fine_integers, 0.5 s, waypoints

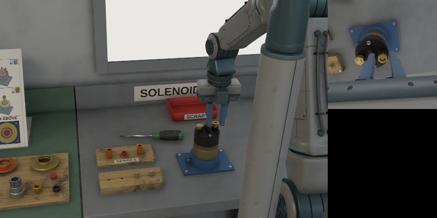R 490 99 140, 0 0 -100, 6 -100 0, 27. Base. Camera -546 326 730, 88 -7 -47, -6 -100 3
49015,9932,14000,31381,964,24,2717,0,0,0

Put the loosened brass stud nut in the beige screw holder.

49052,9985,13929,26916,-16217,49,2716,68,0,-3
